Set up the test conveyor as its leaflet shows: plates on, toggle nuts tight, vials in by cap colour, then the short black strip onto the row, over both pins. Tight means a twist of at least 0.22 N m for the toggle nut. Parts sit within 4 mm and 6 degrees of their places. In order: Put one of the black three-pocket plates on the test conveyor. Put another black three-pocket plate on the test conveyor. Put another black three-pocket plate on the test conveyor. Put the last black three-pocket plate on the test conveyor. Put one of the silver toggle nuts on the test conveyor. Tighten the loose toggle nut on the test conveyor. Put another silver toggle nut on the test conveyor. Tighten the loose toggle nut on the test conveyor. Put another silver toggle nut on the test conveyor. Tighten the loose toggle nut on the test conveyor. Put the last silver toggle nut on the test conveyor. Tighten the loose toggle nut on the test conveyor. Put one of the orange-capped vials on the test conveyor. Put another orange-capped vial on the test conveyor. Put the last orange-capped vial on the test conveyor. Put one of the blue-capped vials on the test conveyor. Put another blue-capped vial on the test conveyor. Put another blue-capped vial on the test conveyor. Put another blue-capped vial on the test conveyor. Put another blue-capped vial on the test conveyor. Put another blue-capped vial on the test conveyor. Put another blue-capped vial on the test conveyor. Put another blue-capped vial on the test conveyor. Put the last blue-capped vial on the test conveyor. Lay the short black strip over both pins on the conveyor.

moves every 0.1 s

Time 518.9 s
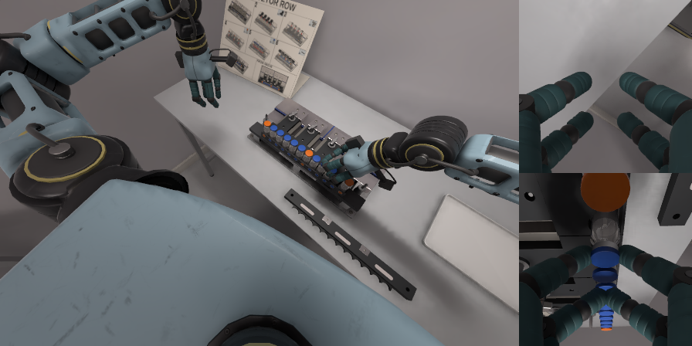C564 R548605307465588531432498427015t519484631i519516631m481506627r481494627e616537233 L464588352501600500494500400020t519518631i519482631m481482631r481518631e400547313

hold
hold
R500500498
hold
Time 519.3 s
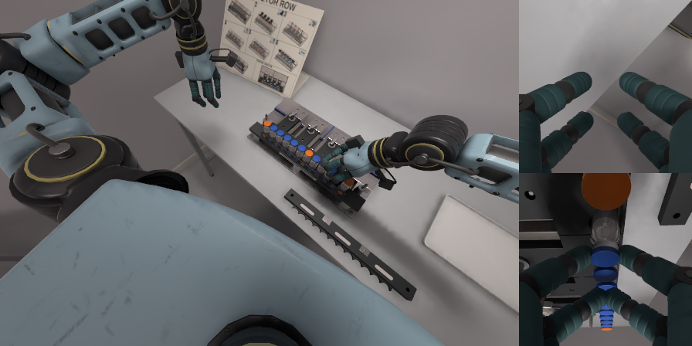C564 R548605307465588531432498427015t519484631i519516631m481506627r481494627e615537233 L464588352501600500494500400020t519518631i519482631m481482631r481518631e400547312

Rt500508497i500487495m500495498r500505498
Rt500501500i500498500m500499500r500501500
Rt500498500i500502500m500502500r500498500
Rt500496500i500503500m500504500r500496500
